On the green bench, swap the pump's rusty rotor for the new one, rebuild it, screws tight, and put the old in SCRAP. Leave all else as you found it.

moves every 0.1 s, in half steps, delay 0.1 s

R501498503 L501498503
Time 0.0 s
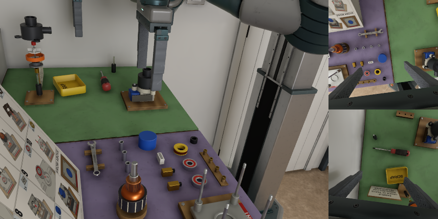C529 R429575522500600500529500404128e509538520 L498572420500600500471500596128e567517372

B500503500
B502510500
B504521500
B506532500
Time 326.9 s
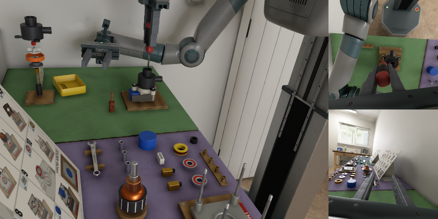C529 R456584464504500400400500496050e539587531 L497574497499600500539500408029e517491415

L504510500501660498500
L504510500499660497500
L504510500498662499500
L504510500498658499500e500510506
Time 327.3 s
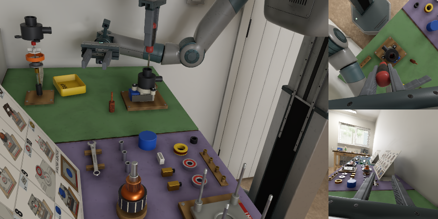C529 R456584464504500400400500496050e539587531 L497574497500600500457500410029e517492415

L505510498500624500500
L505510498500578500500
hold
hold
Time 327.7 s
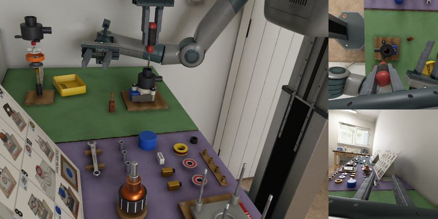C529 R456584464504500400400500496050e539587531 L497574497500600500409500458029e517492416

hold
hold
L503498499
L503488497500498500500
L503486499500458500500
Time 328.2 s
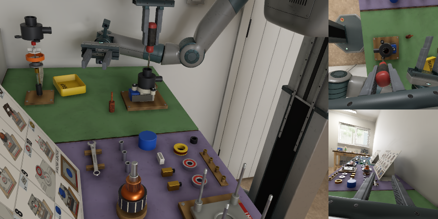C529 R456584464504500400400500496050e538587531 L497574497500600500407500463029e517492416

L502486496500410500500
L502490496500370500500e500496500
L502494496500352500500e500496500
L502498496500346500500
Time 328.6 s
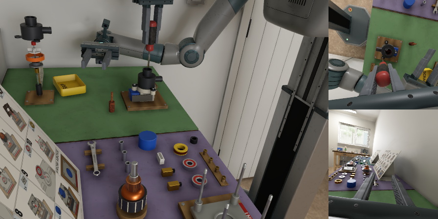C529 R455584464504500400400500496050e539587531 L497572497500600500426500433029e517491415

Re494494500 L502498496500342500500e499494502
L502500496500342500500
L502498494500342500500
L504498495500342500500e500496500
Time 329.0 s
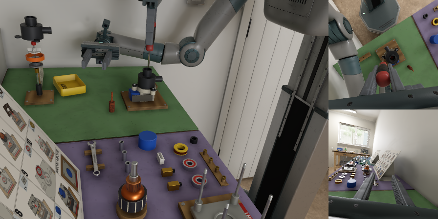C529 R455584464504500400400500496050e539587531 L497572497500600500500500400029e517490415

L504498495500342500500
L504496495500342500500e500490500
L506496496500342500500
L506496496500342500500e500490500
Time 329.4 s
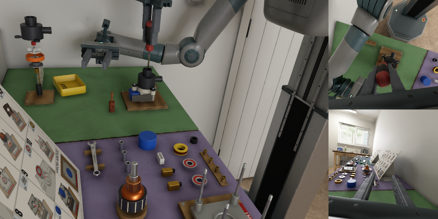C529 R456584464504500400400500496050e539587531 L497572496500600500575500434029e517490415

Re496504498 L507498499500342500500
L507498499500340500500e500492504
L507498499500340500500
L505498498500342500500e500490504
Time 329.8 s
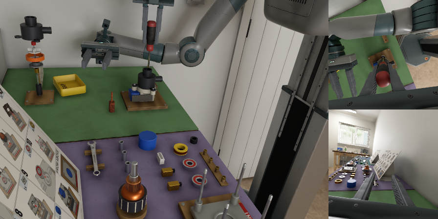C529 R456584464504500400400500496050e539587531 L497572496500600500599500513029e517488415

L506498500500342500500
L506498500500342500500e501488509
L506498502500342500500
L504498502500342500500
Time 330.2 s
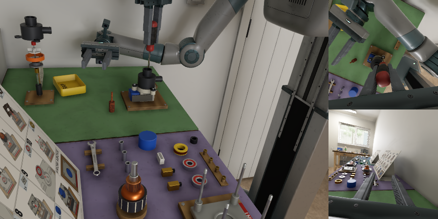C529 R455584464504500400400500496050e539587531 L498572496500600500555500583029e517486415

L504498502500342500500e501492503
L504498502500346500500
L502506501502384501500
L502518501502434501500
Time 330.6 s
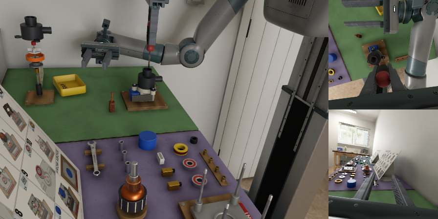C529 R455584464504500400400500496050e539587531 L498572496500600500474500597029e517484416

L503518499502496501500e498512504
L503512497500544500500e499510502
L504508495500576500500e499508502
L504508495500592500500
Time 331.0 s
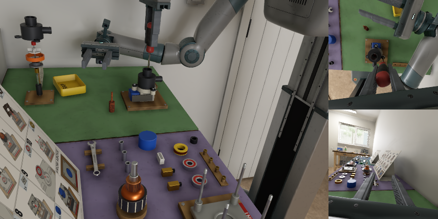C529 R456584464504500400400500496050e539587531 L498574497500600500455500589029e517485417

L504508495500598500500
L502508494500598500500
L503508497500578500500
hold
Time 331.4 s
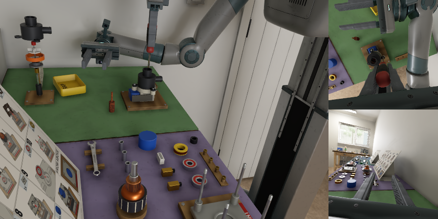C529 R456584464504500400400500496050e538587531 L498574496500600500500500600029e517486416

hold
hold
hold
hold
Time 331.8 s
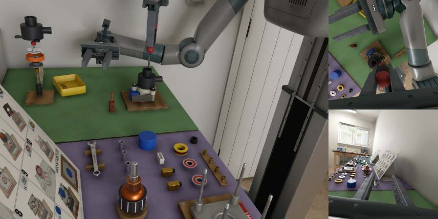C529 R456584464504500400400500496050e538587531 L498574496500600500518500598029e517486416

L503508497500526500500
L503508497500544500500
L503508497500558500500e499508502
L503508497500562500500
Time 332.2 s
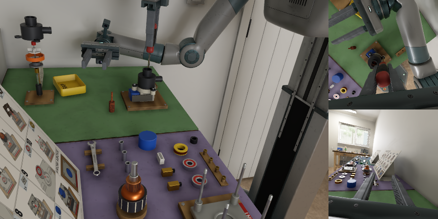C529 R456584464504500400400500496050e539587531 L498574496500600500528500596029e517487416

L503508497500548500500
L503508497500532500500
hold
hold
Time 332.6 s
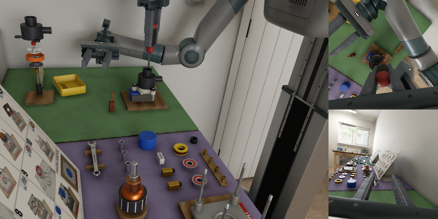C529 R456584464504500400400500496050e539588531 L498574496500600500547500588029e517487416

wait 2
L505498498
L505484498
L503460497
L503432497
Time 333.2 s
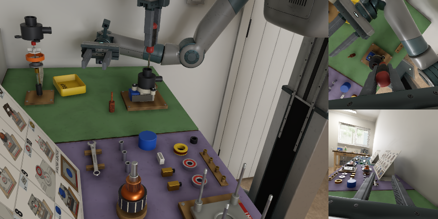C529 R455584464504500400400500496050e539588531 L498574496500600500548500588029e517487415

L499398491500504500500
L490372483499498502500e507424488
L476414459498486499500
L448452437500478500500
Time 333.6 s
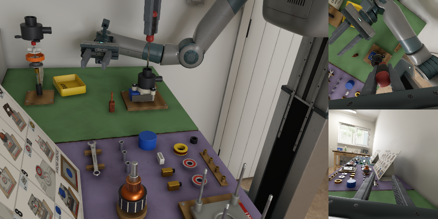C529 R456584464504500400400500496050e539588531 L497562495500600500550500587029e518480414

L424488416501472498500
L415514404500468500500
L413532396500466500500
L413540396499466502500e501534451
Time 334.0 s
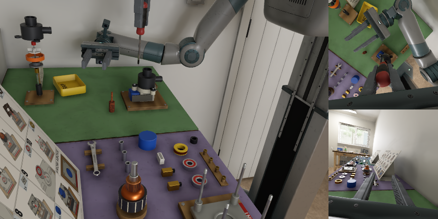C529 R455584464504500400400501496050e539587531 L487557485501600501538499592029e518477406

L413544396500466500500e503532458
L413550396498468499500e502536468
L416558400498468499500
L418566405498468499500
